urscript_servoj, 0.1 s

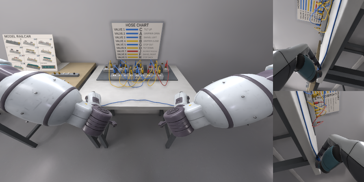R joints 144 43 -137 140 22 -115 92, 610 -302 864, 26 -74 -62, 93 1 37, 0, tips 20 45 152, 25 72 154, 8 54 81. L joints 146 41 -138 140 26 -114 94, 610 291 865, 25 74 -63, -93 0 -36, 0, tips 20 -43 152, 24 -70 154, 8 -54 81. Torso joints 313. Base. Head 0 40. Camera 255 0 1272, 77 0 -64, 0 -100 0
servoj([2.5214, 0.7583, -2.3990, 2.4503, 0.3898, -2.0021, 1.5988]) # right
rq_move(255) # right
set_thumb([0.020, 0.045, 0.152]) # right
set_index([0.025, 0.072, 0.154]) # right
set_middle([0.008, 0.054, 0.081]) # right
servoj([2.5420, 0.7135, -2.4078, 2.4463, 0.4476, -1.9967, 1.6405]) # left
rq_move(255) # left
set_thumb([0.020, -0.043, 0.152]) # left
set_index([0.024, -0.070, 0.154]) # left
set_middle([0.008, -0.054, 0.081]) # left
set_torso([0.313])
set_base([0.000, 0.000, 0.0000])
set_head([-0.0007, 0.6979])

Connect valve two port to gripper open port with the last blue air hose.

servoj([2.5623, 0.7958, -2.3570, 2.4646, 0.4460, -1.9358, 1.5499]) # right
set_thumb([0.024, 0.064, 0.145]) # right
set_index([0.028, 0.054, 0.147]) # right
set_middle([0.008, 0.055, 0.079]) # right
servoj([2.5782, 0.7499, -2.3677, 2.4553, 0.4961, -1.9380, 1.5990]) # left
set_thumb([0.025, -0.063, 0.145]) # left
set_index([0.027, -0.051, 0.146]) # left
set_middle([0.008, -0.055, 0.079]) # left
set_base([0.000, 0.000, -0.0001])
